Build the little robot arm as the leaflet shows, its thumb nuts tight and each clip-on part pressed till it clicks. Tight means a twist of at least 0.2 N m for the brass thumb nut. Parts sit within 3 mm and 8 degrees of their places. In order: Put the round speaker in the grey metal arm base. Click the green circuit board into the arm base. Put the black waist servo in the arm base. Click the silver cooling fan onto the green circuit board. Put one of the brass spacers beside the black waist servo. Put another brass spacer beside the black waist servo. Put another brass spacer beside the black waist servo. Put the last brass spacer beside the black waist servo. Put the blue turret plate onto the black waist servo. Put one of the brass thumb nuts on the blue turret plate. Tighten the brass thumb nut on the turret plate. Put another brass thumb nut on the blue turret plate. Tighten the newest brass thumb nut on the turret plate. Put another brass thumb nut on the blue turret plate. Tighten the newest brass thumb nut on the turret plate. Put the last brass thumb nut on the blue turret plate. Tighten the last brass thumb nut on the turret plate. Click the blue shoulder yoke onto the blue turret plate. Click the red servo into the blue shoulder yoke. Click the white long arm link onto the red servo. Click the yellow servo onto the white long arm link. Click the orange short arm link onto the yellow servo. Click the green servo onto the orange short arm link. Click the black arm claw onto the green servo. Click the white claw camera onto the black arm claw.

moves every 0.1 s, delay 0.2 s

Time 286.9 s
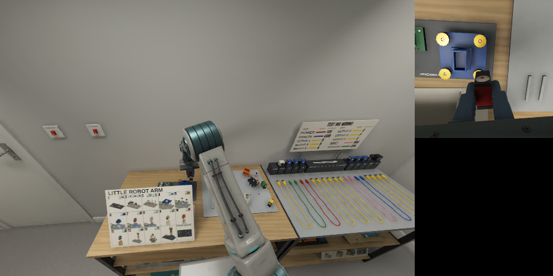C535 R469671395500600500599500514019e497556330

R487526503500504500500
R496520501
R499512500
R500506500
hold
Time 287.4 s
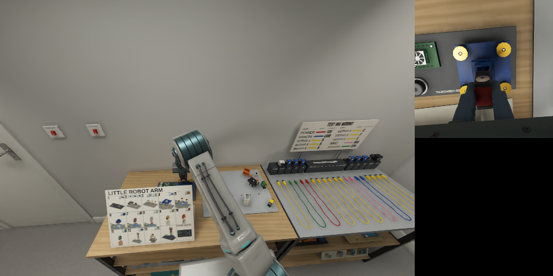C535 R460682397500600500600500504019e488567334

hold
hold
R500503499
R501507499501500501500
R501509499
R501508500
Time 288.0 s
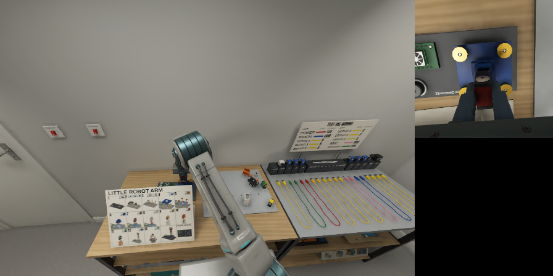C535 R460683397500600500600500504019e487568335

R500509500
R500510500
R500509500
R500506501
hold
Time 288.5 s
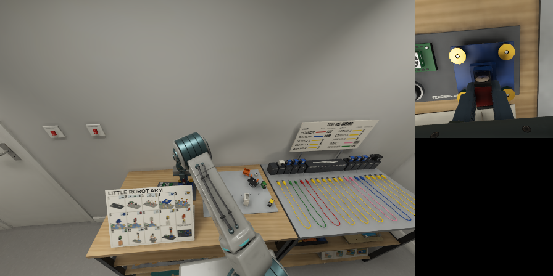C535 R460688396499600501600501504019e487570336

hold
hold
R501504500
R501506500
R500509499
R500511499
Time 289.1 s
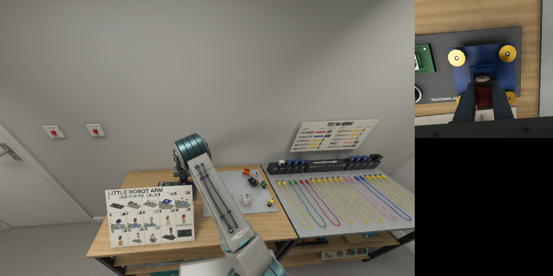C535 R460689397499600501600501504019e487571337

R500512499e494508501
R500513500
hold
hold
R500509500
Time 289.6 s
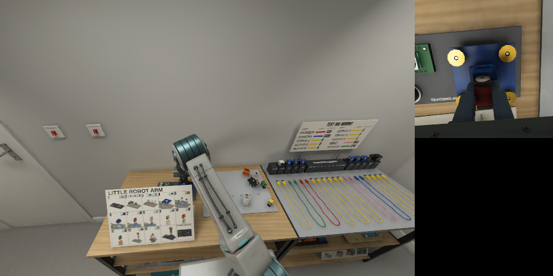C535 R460690397499600501600501504019e486572337

R500505500
R500501500
R500498500
R500496500
R500495500
hold
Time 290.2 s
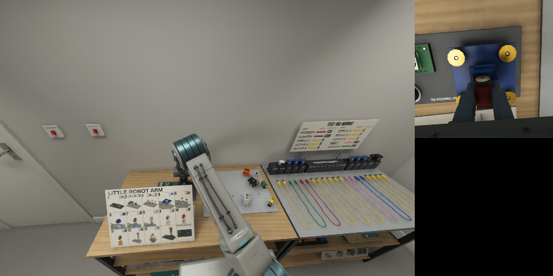C535 R460689396499600501600501504019e486571336

hold
R500496500500500500510
R500496500500500500509
hold
hold
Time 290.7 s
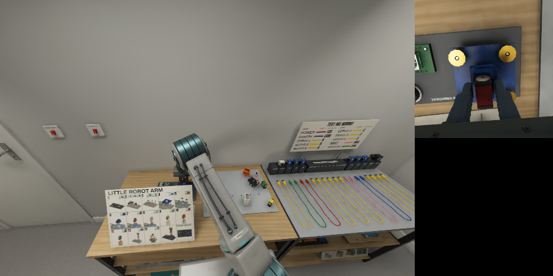C535 R460688397499600501600501504029e486571336

R500496500
R500486499
R503474499
R508464498
R520463496500501500511
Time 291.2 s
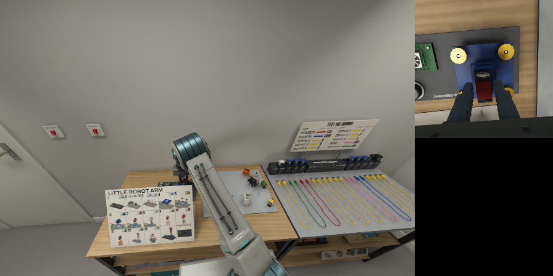C535 R460685396499600501600501504028e486569335

R535471492500502500500
R548483489500503500500
R554493487
R556499487499502500500
R557501487499503499500
